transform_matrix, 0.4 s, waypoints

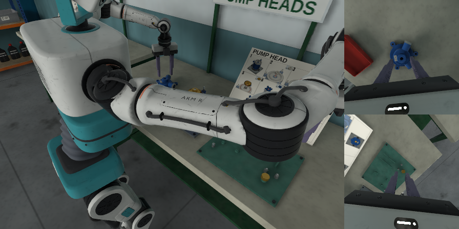R 455 -513 217, 0 0 -100, -77 -64 0, 26. L 527 233 77, 0 0 -100, 93 -36 0, 60. Base. Camera -101 -614 625, 49 61 -63, 78 -62 1
right matrix: 0.640 -0.768 0.001 0.455 -0.768 -0.640 0.004 -0.513 -0.003 -0.004 -1.000 0.217; gripper: 0.026
left matrix: 0.365 0.931 0.003 0.527 0.931 -0.365 0.001 0.233 0.002 0.002 -1.000 0.077; gripper: 0.060
base: 0.000 0.000 0.000

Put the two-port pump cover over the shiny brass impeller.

right matrix: 0.640 -0.768 0.002 0.455 -0.768 -0.640 0.001 -0.513 0.000 -0.003 -1.000 0.217
left matrix: 0.373 0.928 0.002 0.527 0.928 -0.373 0.001 0.233 0.002 0.002 -1.000 0.042
